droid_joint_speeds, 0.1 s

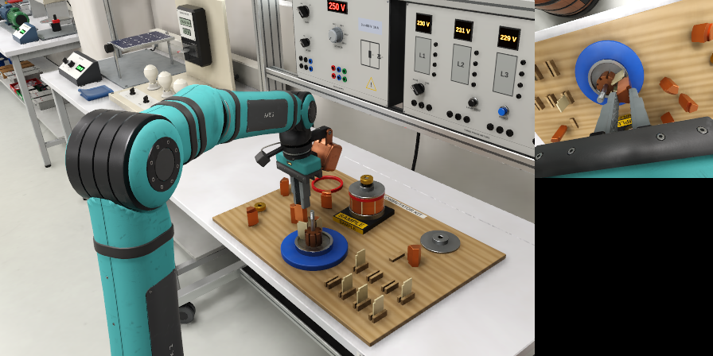R joints -39 3 107 -2 70 31, 535 378 133, 1 -3 -100, -16 99 -3, 17. Camera 30 -612 796, 35 81 -47, 90 -44 -9

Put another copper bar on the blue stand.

[0.00, 0.01, 0.04, 0.00, -0.04, 0.00, 1.00]
